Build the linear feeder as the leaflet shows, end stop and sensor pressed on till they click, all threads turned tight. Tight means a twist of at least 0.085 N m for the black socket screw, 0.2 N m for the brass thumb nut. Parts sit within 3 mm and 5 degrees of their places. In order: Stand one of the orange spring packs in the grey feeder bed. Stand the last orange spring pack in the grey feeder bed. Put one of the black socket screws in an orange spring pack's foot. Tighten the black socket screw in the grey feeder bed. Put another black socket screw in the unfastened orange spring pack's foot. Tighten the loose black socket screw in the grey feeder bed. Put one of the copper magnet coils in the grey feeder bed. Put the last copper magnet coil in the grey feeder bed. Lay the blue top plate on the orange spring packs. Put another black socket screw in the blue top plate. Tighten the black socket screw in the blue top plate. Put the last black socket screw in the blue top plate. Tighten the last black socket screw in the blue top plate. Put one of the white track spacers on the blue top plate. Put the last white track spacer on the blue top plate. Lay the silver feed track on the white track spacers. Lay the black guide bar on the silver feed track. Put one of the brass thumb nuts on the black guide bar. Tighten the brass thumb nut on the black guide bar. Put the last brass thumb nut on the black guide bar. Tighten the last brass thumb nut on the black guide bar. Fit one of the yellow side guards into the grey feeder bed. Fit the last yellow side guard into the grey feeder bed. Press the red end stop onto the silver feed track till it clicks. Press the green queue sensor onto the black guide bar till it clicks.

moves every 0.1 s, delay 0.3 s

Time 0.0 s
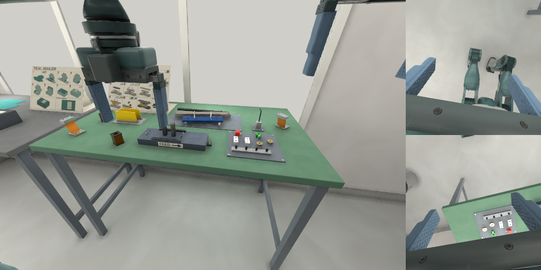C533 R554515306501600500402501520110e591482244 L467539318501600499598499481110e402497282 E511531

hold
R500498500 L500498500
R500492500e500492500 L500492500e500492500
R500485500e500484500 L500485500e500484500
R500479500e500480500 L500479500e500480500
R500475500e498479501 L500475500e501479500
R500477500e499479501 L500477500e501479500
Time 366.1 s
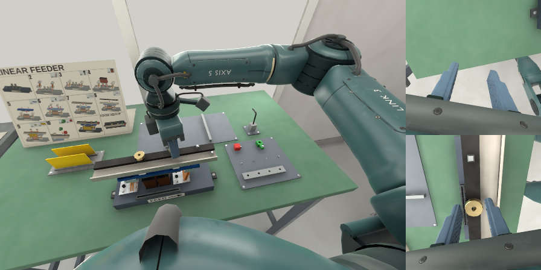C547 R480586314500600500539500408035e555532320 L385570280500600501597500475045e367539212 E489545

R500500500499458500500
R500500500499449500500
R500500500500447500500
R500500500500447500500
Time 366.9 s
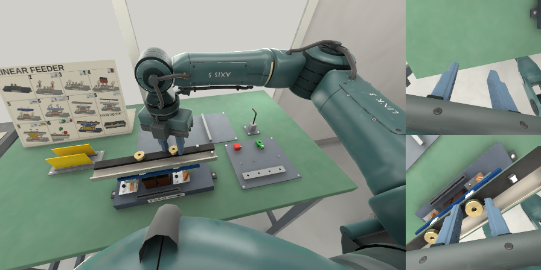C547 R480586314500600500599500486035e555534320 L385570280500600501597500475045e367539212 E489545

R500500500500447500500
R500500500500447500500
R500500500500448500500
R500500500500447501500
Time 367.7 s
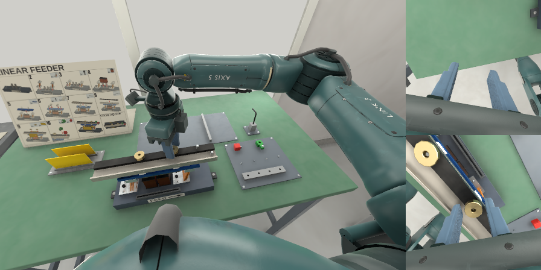C547 R480586314500600500509500600035e555537320 L385570280500600501597500475045e367539212 E489545

R501501500500448500500
R500501500499447500500
R500500500499447500500
R500500500499447501500e502498500
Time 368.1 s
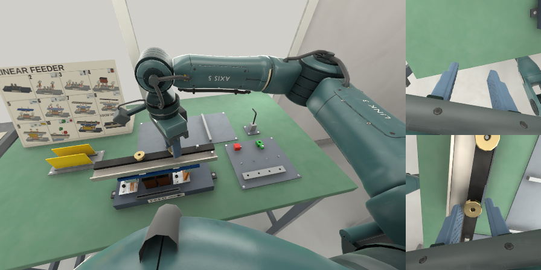C547 R480586314500600500435500576035e555538320 L385570280500600501597500475045e367539212 E489545

R500500500500447501500
R500499500500447500500
R500500500500447500500
R500500500499448500500
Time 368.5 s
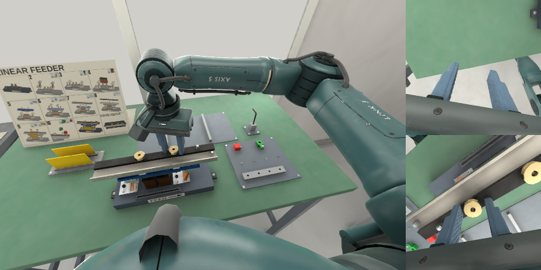C547 R480587314500600500400500505035e555539320 L385570280500600501597500475045e367540212 E489545

R500500500499447500500
R499500500500447500500
R500500500500450500500
R500500500500462500500
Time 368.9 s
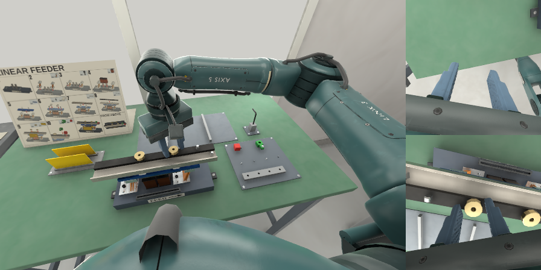C547 R480586314500600499427500432035e555540320 L385570280500600501597500475045e367539212 E489545

R500501500500476500500
R500501500500488500500
hold
hold
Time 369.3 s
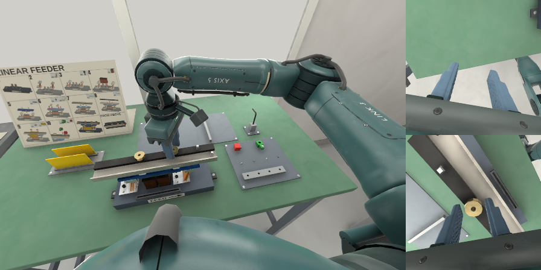C547 R480587314500600500483500401035e555540320 L385570280500600501597500475045e367539212 E489545

R501500500500501500479
hold
R500500500
R500500501500500500500
hold
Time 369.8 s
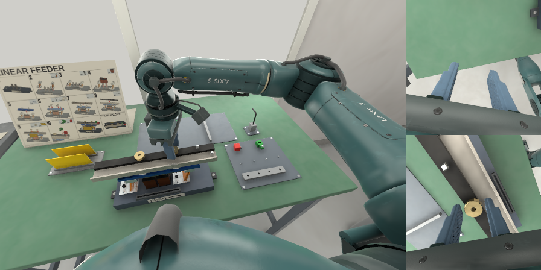C547 R480587314500600500490500401035e555540320 L385570280500600501597500475045e367539212 E489545

hold
R500500501500523500500
R500500501500546500500
R500500500500553500500
R500500500501555500500
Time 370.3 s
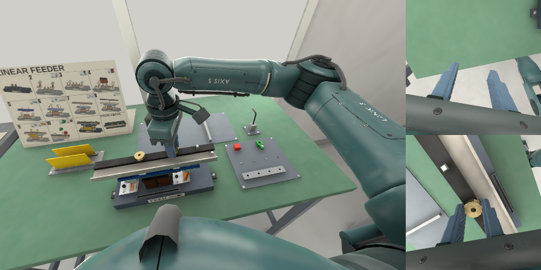C547 R480587314500600500490500401025e555541321 L385570280500600501597500475045e367539212 E489545

R500500500501555500500
R499500500501554499500
R499500500501554499500
R499500500501554499500
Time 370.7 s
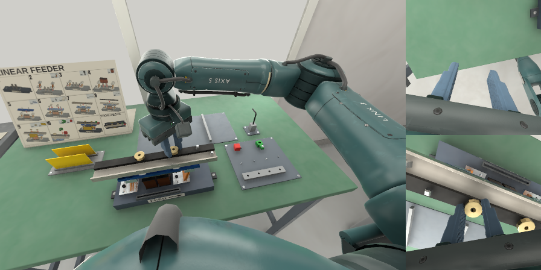C547 R480587314500600500425500434025e555540320 L385570280500600501597500475045e367539212 E489545

R499500500501554500500
R499500500500554500500
R499500500500554500500
R499499500501554499500
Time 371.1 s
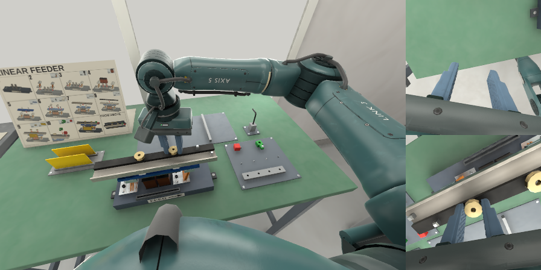C547 R480587314500600500401500511025e555540320 L385570280500600501597500475045e366539212 E489545

R499499500501554499500
R499499500500554500500e501495500
R499499501500555500500
R499499501501555500500
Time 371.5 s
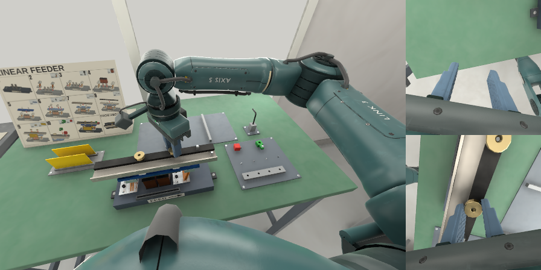C547 R480587314500600500441500580025e555539320 L385570280500600501597500475045e366539212 E489545

R499499501501554500500
R499499501501554500500
R499499501501554500500
R499499501501555499500
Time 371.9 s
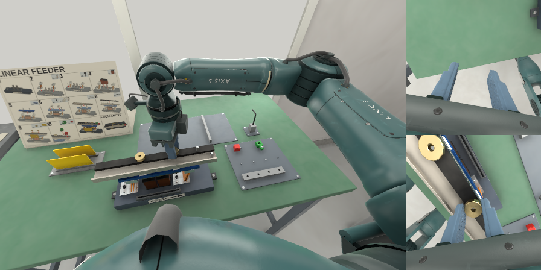C547 R480588314500600499519501598025e555539320 L385571280500600501597500475045e367540211 E489545

R499499501501554499500
R499499501501554499500
R499499501501555499500
R499499501501555499500e499492499
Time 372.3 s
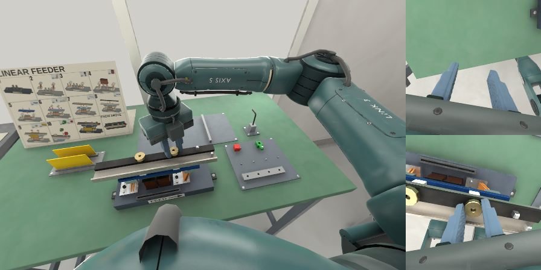C547 R480588314500600499585501552025e556538320 L385571280500600501597500475045e367540211 E489545

R499499501501554499500
R499499501501554499500
R499499501501554499500
R499499501501551499500
